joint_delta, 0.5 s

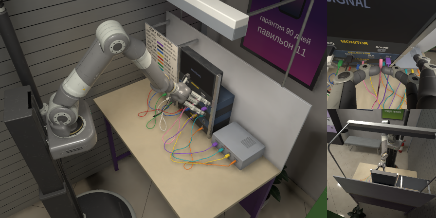R joints 11 33 20 120 30 -24 58, 716 71 280, 73 6 -69, 19 -98 11, 2, tips 0 -15 159, 30 94 176, 0 10 161, -30 95 176. Torso joints 954. Camera 146 -994 1338, 25 68 -69, 94 -35 0

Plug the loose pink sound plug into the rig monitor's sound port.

R486511487480510510488498t500506495m500492495r500499500
